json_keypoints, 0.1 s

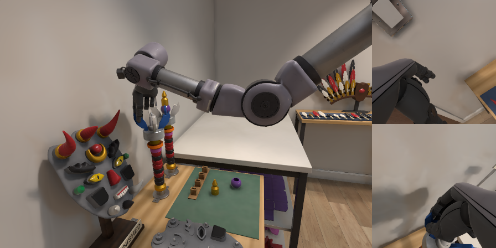R 698 -292 323, 14 10 -98, 64 -77 2, 3, tips 15 39 124, 21 57 125, 5 56 125, -12 43 56, -28 40 50. L 592 424 282, 0 0 -100, -100 0 0, 96, tips 15 12 123, 26 -105 124, 5 -106 125, -16 -106 122, -40 -102 103. Base. Camera 307 264 500, 35 -89 -30, -94 -34 -6
{"right": {"points": [680.2, -303.6, 441.1, 690.3, -283.0, 322.8, 704.8, -300.4, 323.1], "thumb": [15.1, 38.5, 124.0], "index": [21.3, 56.7, 124.9], "middle": [5.0, 55.8, 124.9], "ring": [-11.8, 43.2, 55.7], "little": [-27.8, 40.5, 50.3]}, "left": {"points": [592.3, 424.5, 402.0, 534.3, 424.5, 282.0, 650.3, 424.5, 282.0], "thumb": [15.0, 12.0, 123.1], "index": [25.9, -105.4, 124.4], "middle": [5.0, -106.2, 125.3], "ring": [-16.1, -106.4, 121.7], "little": [-39.7, -102.0, 103.2]}, "base": [0.0, 0.0, 0.000]}

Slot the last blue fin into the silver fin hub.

{"right": {"points": [680.3, -303.7, 432.1, 690.9, -283.9, 313.8, 704.1, -299.5, 314.1], "thumb": [16.9, 55.0, 117.9], "index": [20.2, 48.7, 121.7], "middle": [5.0, 46.8, 120.6], "ring": [-11.7, 43.3, 55.7], "little": [-27.5, 40.1, 50.7]}, "left": {"points": [592.3, 424.5, 402.1, 534.3, 424.5, 282.1, 650.3, 424.5, 282.1]}, "base": [0.0, -0.2, 0.000]}
